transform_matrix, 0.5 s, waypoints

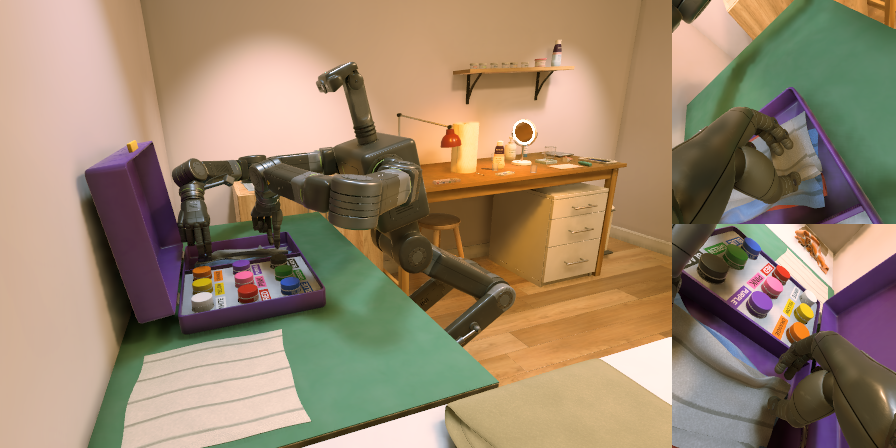R 593 103 61, 0 6 -100, 0 100 6, 28, tips 15 25 125, 23 68 125, 6 69 125, -10 41 66, -22 39 59. L 406 105 59, 0 10 -99, 0 99 10, 29, tips 15 -25 124, 24 -69 125, 6 -69 125, -10 -41 66, -21 -39 60. Base. Camera 548 1151 440, -28 -91 -31, -95 31 -4
right matrix: -1.000 0.004 0.002 0.593 0.004 0.998 0.064 0.103 -0.002 0.064 -0.998 0.061; gripper: 0.028; thumb: 0.015 0.025 0.125; index: 0.023 0.068 0.125; middle: 0.006 0.069 0.125; ring: -0.010 0.041 0.066; little: -0.022 0.039 0.059
left matrix: -1.000 -0.005 0.001 0.406 -0.005 0.995 0.101 0.105 -0.002 0.101 -0.995 0.059; gripper: 0.029; thumb: 0.015 -0.025 0.124; index: 0.024 -0.069 0.125; middle: 0.006 -0.069 0.125; ring: -0.010 -0.041 0.066; little: -0.021 -0.039 0.060
base: 0.000 0.000 0.000

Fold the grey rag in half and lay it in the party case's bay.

right matrix: -1.000 0.005 0.003 0.597 0.005 0.991 0.133 0.081 -0.002 0.133 -0.991 0.055; gripper: 0.029; index: 0.024 0.069 0.125; little: -0.021 0.040 0.059
left matrix: -1.000 -0.004 0.000 0.410 -0.004 0.979 0.203 0.074 0.000 0.203 -0.979 0.054
